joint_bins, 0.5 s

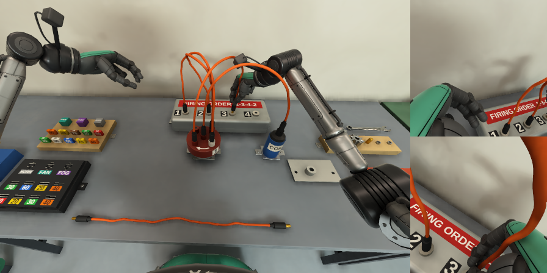R joints 49 23 -32 88 41 -75 28, 605 -87 131, -4 28 -96, 99 17 1, 0, tips 16 41 123, 23 52 124, 6 60 125, -10 41 57, -22 41 51. L joints 37 45 -9 97 82 -71 27, 552 224 237, -3 -72 -70, -100 8 -3, 23, tips 15 -28 124, 24 -66 125, 6 -66 125, -10 -40 66, -21 -39 59. Torso joints 305. Base. Camera 109 3 498, 66 2 -75, 3 -100 0

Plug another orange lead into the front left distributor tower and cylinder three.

124 128 127 126 126 133 127 0 129 132 127 127 127 128 128 127 128 128 129 127 128 128 128 128 128 128 128 128 128 128 60 128 128 128 128 128 128 128 128 128 128 128 128 128 128 128 128 128 128 128
